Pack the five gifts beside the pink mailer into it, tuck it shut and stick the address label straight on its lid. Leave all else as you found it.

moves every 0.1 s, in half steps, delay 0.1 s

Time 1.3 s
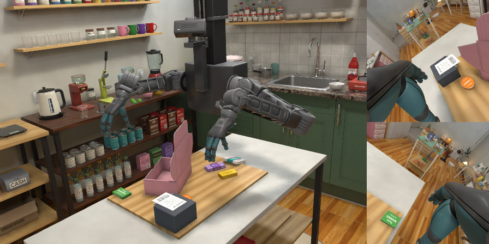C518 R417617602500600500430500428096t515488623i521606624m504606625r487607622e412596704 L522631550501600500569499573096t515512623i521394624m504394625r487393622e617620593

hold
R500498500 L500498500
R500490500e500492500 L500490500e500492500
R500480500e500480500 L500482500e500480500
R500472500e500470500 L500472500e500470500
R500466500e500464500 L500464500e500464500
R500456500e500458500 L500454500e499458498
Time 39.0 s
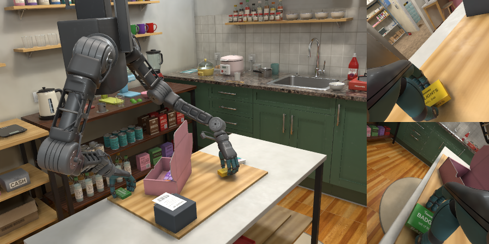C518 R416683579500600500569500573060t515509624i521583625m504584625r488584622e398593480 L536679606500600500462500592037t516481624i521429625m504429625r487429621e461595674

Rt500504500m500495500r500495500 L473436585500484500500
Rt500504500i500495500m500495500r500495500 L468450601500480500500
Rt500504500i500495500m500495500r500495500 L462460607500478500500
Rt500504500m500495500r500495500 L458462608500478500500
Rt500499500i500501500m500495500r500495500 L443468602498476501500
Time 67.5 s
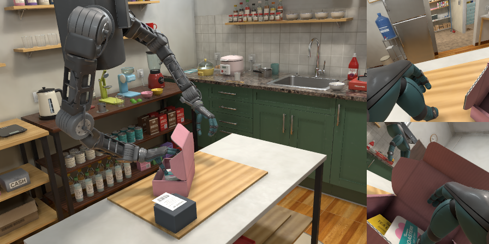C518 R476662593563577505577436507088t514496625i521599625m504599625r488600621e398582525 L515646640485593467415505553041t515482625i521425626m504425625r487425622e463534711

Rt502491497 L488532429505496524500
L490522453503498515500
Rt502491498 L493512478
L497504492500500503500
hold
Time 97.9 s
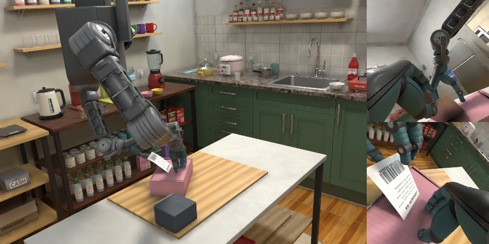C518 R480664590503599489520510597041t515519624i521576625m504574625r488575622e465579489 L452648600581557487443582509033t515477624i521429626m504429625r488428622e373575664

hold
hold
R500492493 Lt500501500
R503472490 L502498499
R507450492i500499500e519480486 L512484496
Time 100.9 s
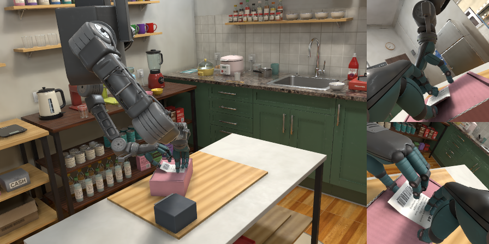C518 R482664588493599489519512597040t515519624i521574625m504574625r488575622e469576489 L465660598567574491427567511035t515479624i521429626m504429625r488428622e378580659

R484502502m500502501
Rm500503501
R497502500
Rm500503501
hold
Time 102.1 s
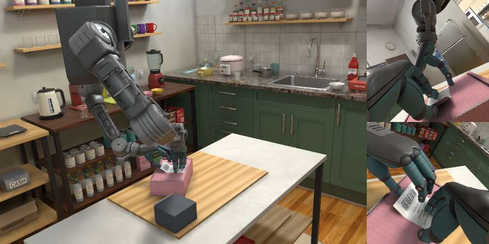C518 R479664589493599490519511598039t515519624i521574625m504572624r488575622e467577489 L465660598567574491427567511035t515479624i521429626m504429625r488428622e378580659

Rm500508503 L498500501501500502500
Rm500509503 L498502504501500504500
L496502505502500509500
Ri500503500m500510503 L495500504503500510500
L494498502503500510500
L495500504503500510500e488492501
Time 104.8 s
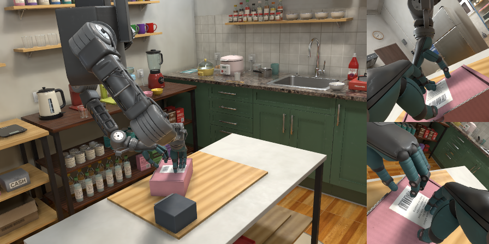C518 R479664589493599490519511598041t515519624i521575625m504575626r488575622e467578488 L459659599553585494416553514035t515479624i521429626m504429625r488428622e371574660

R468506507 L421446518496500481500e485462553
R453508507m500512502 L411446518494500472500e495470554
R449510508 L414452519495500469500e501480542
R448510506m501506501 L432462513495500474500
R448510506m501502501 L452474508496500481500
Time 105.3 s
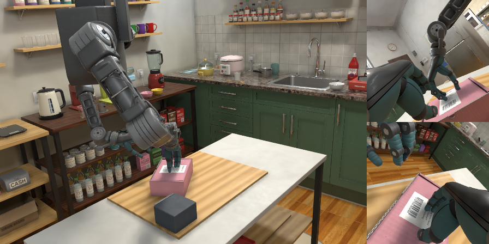C518 R472664591494599491519510598045t515519624i521575625m503584627r488575622e464580488 L441646603568573491428568511035t515479624i521429626m504429625r488428622e367566670

R448510506m501500501 L475488503497500490500
R449508505m502498501
R455498503m502496500
R467486499m502496500
R492458489m501495499
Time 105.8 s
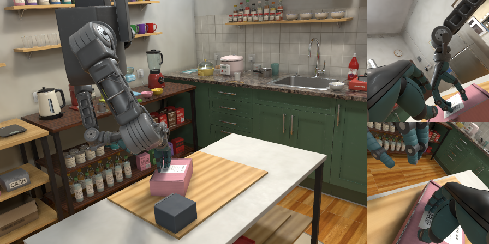C518 R460663592493599490519511598044t515519624i521575625m505581627r488575622e458583489 L436644604572568490432573510035t515479624i521429626m504429625r488428622e367565672

R510432473m499495498e521470465
R524424448e522452442
R525432427
R528440420
R523446426
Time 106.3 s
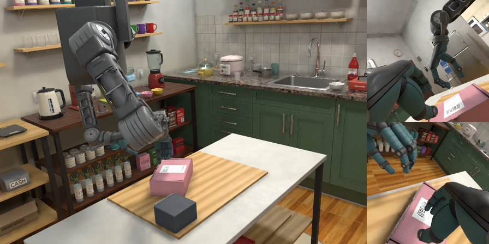C518 R464648581493599489519512597041t515519624i521575625m504575625r488575622e461575478 L436644604572568490432573510035t515479624i521429626m504429625r488428622e367565672

R520458446
R513474463
R507488482
R502496493
hold
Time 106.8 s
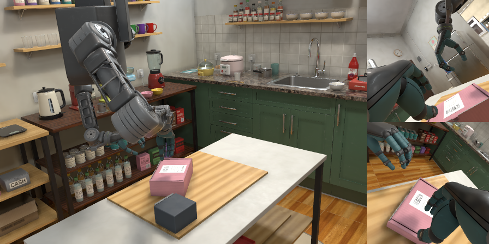C518 R468640571493599490519512598041t515519624i521575625m504575625r488575622e460565466 L436644604572568490432573510035t515479624i521429626m504429625r488428622e367565672

hold
hold
hold
R500500500
hold
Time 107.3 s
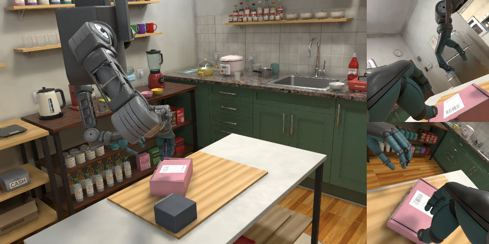C518 R467640571493599489519512597041t515519624i521575625m504575625r488575622e460565466 L436644604572568490432573510035t515479624i521429626m504429625r488428622e367565672

hold
hold
hold
hold
hold
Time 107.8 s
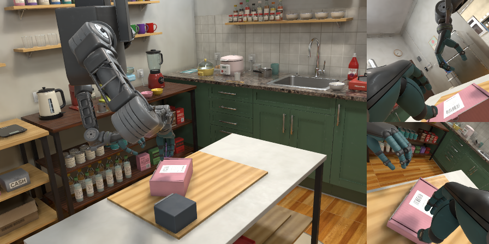C518 R467640571493599489519512597041t515519624i521575625m504575625r488575622e460565466 L436644604572568490432573510035t515479624i521429626m504429625r488428622e367565672

done
